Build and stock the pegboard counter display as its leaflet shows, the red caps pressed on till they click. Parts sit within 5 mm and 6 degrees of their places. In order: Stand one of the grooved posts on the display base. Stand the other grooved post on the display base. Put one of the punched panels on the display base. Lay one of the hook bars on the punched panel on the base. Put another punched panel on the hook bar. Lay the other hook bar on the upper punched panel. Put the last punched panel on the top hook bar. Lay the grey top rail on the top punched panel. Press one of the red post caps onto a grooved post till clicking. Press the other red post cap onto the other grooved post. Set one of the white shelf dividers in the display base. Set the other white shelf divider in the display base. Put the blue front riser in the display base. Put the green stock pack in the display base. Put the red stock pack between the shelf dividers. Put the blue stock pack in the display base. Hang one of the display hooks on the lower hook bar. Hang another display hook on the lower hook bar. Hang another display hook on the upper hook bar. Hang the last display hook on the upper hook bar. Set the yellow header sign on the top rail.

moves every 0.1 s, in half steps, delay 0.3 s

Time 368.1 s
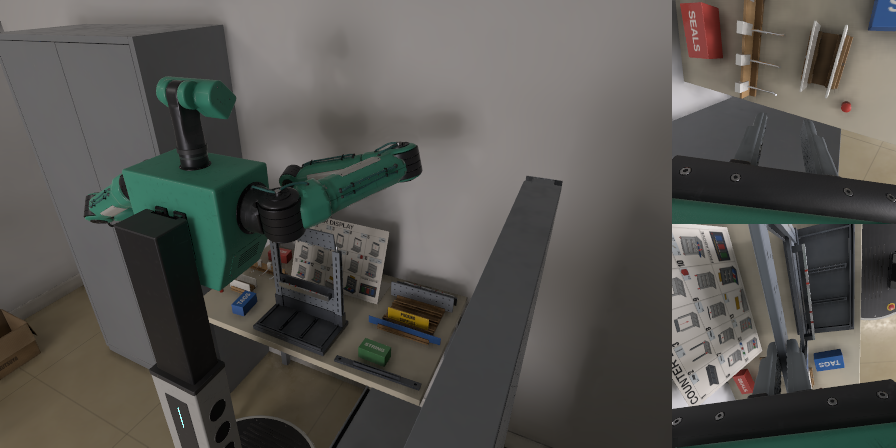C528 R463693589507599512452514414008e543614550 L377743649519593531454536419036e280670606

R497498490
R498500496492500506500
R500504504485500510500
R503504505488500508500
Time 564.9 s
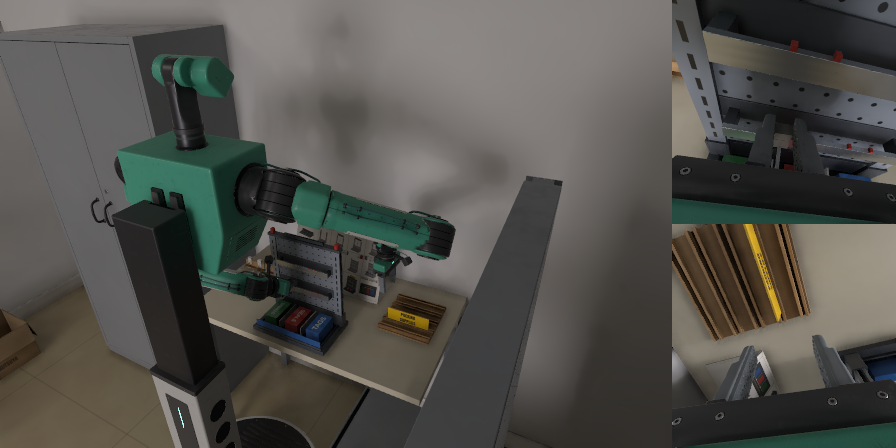C528 R537745576504600503441505419059e556646496 L450745590543547577588497453019e337708575

hold
L497498499500500500500
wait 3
L497500499500500500513
hold
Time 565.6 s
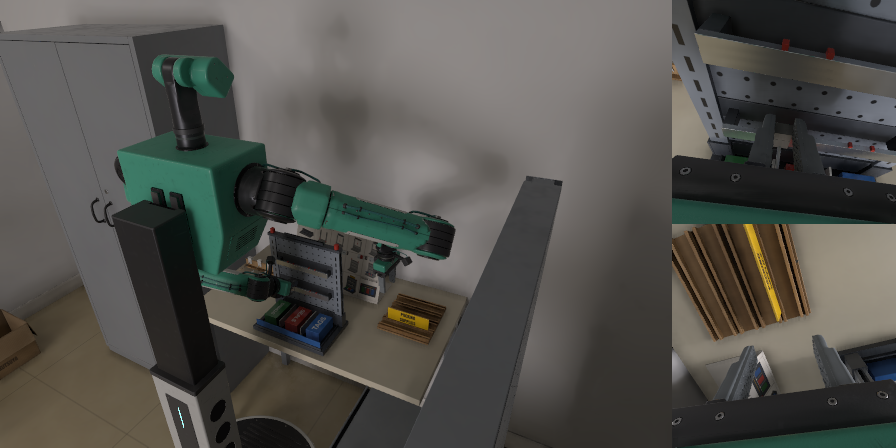C528 R537745576504600503441505419059e556646496 L450745590542547578588499453019e339708575

hold
hold
hold
hold
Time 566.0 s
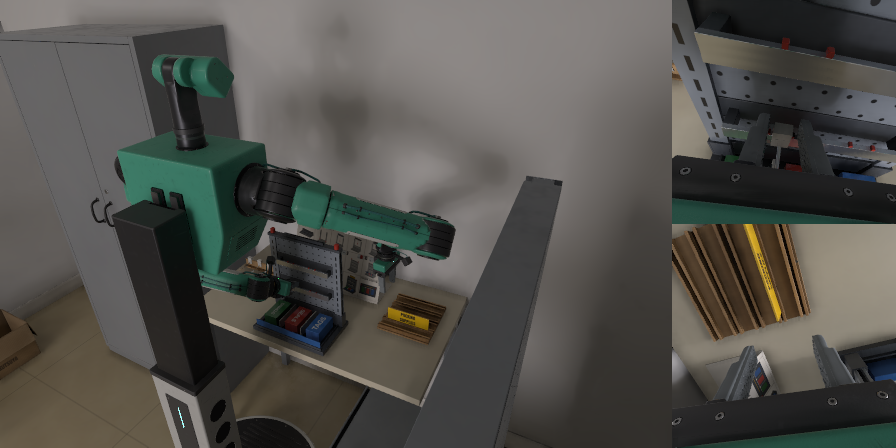C528 R537745576504600503441505419059e556646496 L450745590542547578588499453032e339708575

L497496499
L495488494
L491478486
L484474485500502500500
L477476489
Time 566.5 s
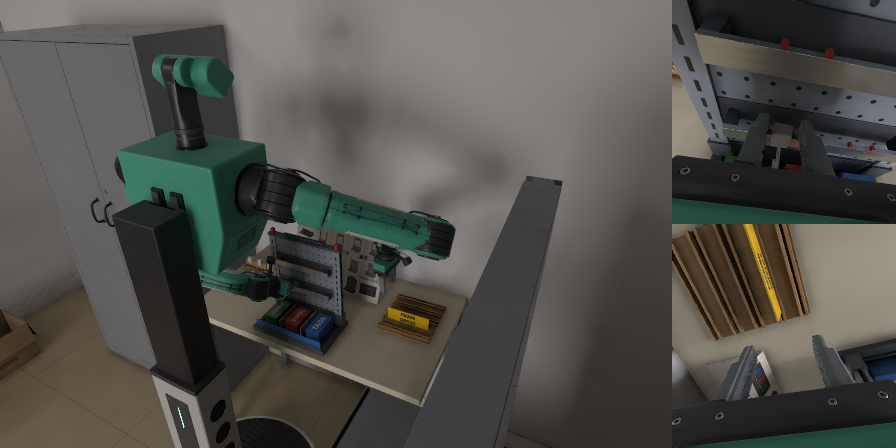C528 R537745576504600503441505419059e556646496 L450744590542547578588499453032e339708575

L456484497498504501500
L434490505499506503500e437480526
L414498519502508504500e421470538
L405506532502508504504e409458541
